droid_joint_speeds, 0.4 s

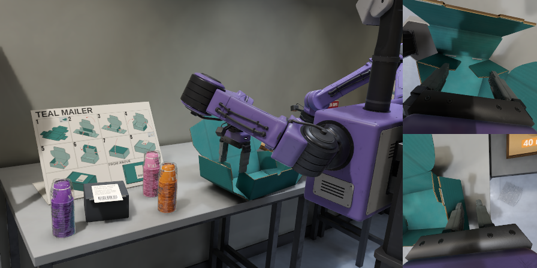R joints 159 41 15 128 -57 -44 -116, 461 -232 906, 31 12 -94, 0 -99 -12, 31. L joints 117 34 65 109 80 87 131, 465 96 900, 6 -1 -100, 100 -3 6, 93. Torso joints 667. Base. Camera -430 1007 1347, 73 -63 -26, -64 -77 5

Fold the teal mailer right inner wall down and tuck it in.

[-0.11, 0.34, 0.11, 0.00, 0.13, 0.18, -0.20, 0.38, 0.00, 0.00, 0.00, 0.01, -0.01, 0.00, 0.03, 0.00, 0.000, 0.000, 0.000, 0.000]
